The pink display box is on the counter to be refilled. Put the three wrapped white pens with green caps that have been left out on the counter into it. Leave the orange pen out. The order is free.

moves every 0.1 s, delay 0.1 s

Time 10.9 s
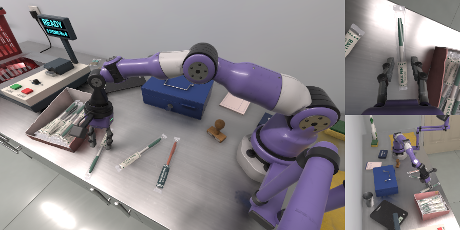C546 R445598312480595475402481507034

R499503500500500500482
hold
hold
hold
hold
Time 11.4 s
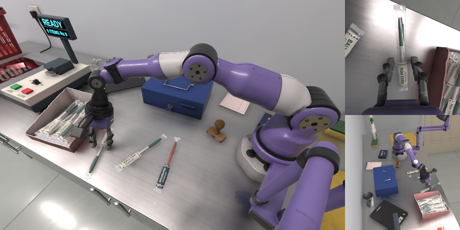C546 R445598312480595475402481507034

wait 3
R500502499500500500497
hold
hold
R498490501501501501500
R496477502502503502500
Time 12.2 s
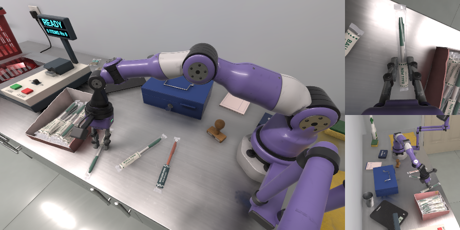C546 R445597312480595476402481507018

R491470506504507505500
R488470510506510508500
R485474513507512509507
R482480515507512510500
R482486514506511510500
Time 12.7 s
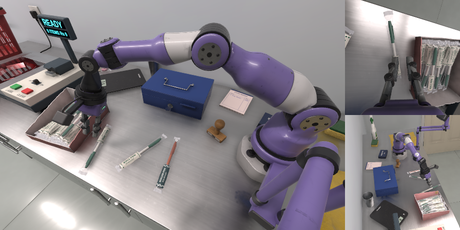C546 R439583317465593489408468521016

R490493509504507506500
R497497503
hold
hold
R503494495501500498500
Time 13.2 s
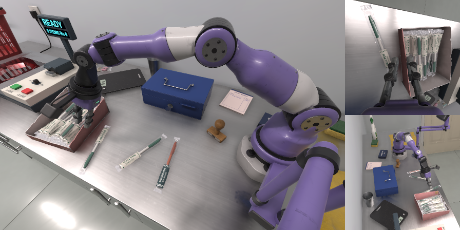C546 R435580320457590497412460527016

R505491490501500495500
R505509487502500492500
R506530488503501491484
R505534490502501492500
R502528494501500493500
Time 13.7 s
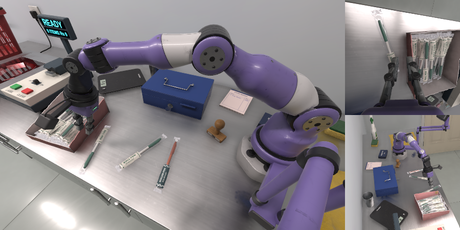C546 R438586314469595500408470526016

R501522497501500495500
R501518498501500497500
R500513499501500498500
R500510500
R500505500
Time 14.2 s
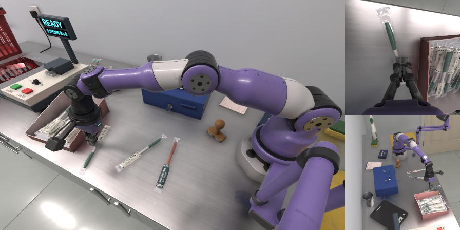C546 R438596313476597502406476526000

hold
hold
R506502501
R513502503
R520502504
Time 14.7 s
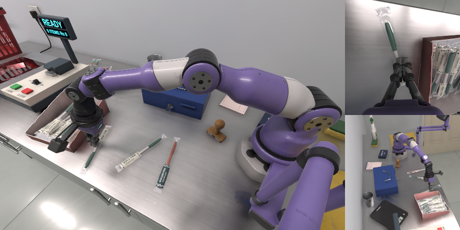C546 R439596313475597502406476525000

R524503504
R525503504
R525503504
R521502503
R516500503500500499534
